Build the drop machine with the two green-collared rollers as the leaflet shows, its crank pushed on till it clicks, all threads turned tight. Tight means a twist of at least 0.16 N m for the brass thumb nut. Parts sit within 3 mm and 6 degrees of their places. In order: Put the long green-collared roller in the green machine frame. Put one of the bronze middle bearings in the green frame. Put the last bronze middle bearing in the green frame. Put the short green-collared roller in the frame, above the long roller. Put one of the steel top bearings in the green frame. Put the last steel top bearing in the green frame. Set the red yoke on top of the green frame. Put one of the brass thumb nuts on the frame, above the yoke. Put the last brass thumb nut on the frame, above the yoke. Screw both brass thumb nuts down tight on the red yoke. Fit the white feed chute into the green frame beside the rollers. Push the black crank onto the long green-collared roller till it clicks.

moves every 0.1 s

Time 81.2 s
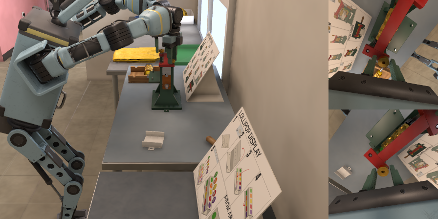C527 R510638636500600501536499593037e456591581 L497637674500600500406500466037e430581713

R500501500500441500500 L500500500500492500485
R501500500500442500500 L500501500500523500500
R500500500500442500500 L500501500500547500500
R500501501500442500500 L501501501500557500500
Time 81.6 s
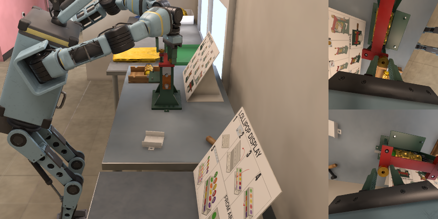C527 R510638636500600501450499587037e458594580 L497637674500600500400500509028e431582714

R501501500500442500500e500502499 L501501501500559500500
R500500500500441500500 L501501501501559500491
R500500500500441500500 L501501501501559500500e502505503
R501501500500442500500 L501501501500558500500
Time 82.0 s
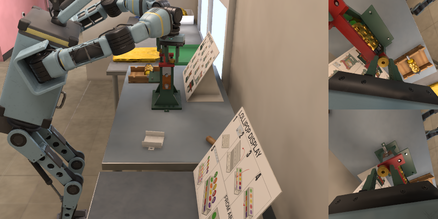C527 R510638636500600501401500516037e458596580 L497637674500600500445500583028e432585716

R501500500500442500500 L501501501500558500500
R500500500500442500500 L501501501501559500500
R500500500500441501500 L502501501501559500500
R500501500500441501500 L502501501500558500500
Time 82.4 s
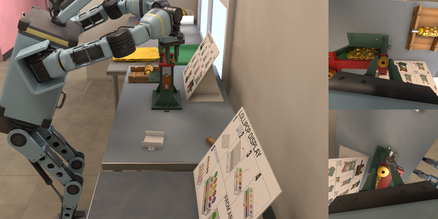C527 R510638636500600501426500433037e459598580 L497637674499600500530500595028e434589718

R500500501500446500500 L502501501500554499500
R501500500500467500500 L502501501500534499500
R501501500500488500500
hold
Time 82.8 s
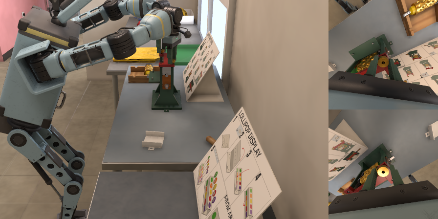C527 R510638636500600501459501409037e459599580 L497637674500600500566500575028e435590719

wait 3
R501500500
hold
hold
R501501501500476500500 L501501500501524500500e500500498
R501501501500451500500 L501501500501549499500
